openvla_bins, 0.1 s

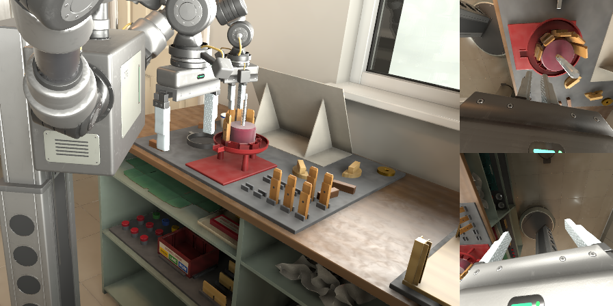R -74 -33 781, -7 92 37, -59 27 -76, 110. L 17 -144 1340, -6 92 38, 88 -13 46, 19. Base. Camera 598, 8 -92 -38

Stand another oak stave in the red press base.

128 128 128 128 128 128 255 139 142 114 128 122 126 62 128 128 128
